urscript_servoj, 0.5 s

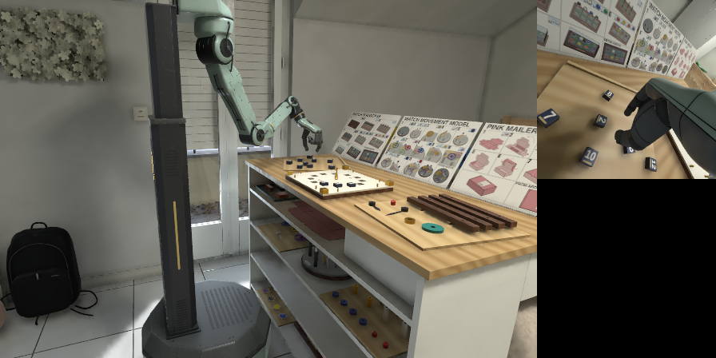R joints -32 27 92 -37 -105 61, 633 212 90, -1 0 -100, 73 -69 0, 21, tips 20 28 148, 20 84 150, 8 52 89, -13 49 80. Torso joints 670. Base. Camera -206 -1314 371, 35 90 -25, 93 -36 0
servoj([-0.5599, 0.4631, 1.6125, -0.6469, -1.8331, 1.0656])
rq_move(209)
set_thumb([0.020, 0.028, 0.148])
set_index([0.020, 0.084, 0.150])
set_middle([0.008, 0.052, 0.089])
set_ring([-0.013, 0.049, 0.080])
set_torso([0.670])
set_base([0.000, 0.000, 0.0000])

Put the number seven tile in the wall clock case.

servoj([-0.6584, 0.7064, 1.1537, -0.6638, -1.7929, 1.3884])
set_index([0.019, 0.084, 0.150])
set_middle([0.008, 0.052, 0.090])
set_base([0.000, 0.000, -0.0002])
